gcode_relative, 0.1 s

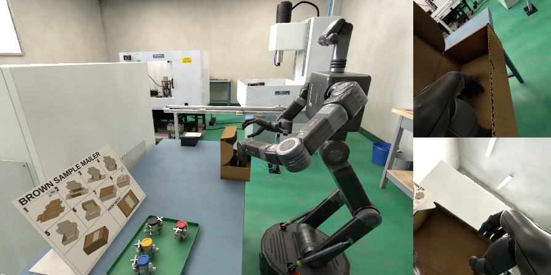R 387 -27 1020, 82 13 -55, 55 8 83, 42, tips 15 19 124, 21 75 126, 4 75 125, -13 76 121, -28 78 109. L 409 58 817, 0 -1 -100, -34 94 -1, 72, tips 15 -2 124, 21 -88 125, 4 -91 125, -13 -92 122, -27 -92 108. Base. Camera 385 1133 1409, 18 -92 -34, -98 -19 -2

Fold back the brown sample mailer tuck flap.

T1 G91 G1 X0.0 Y0.0 Z0.0 A0.0 B0.0 C0.0 S41.8
T2 G91 G1 X0.0 Y0.0 Z0.0 A0.0 B0.0 C0.0 S71.6
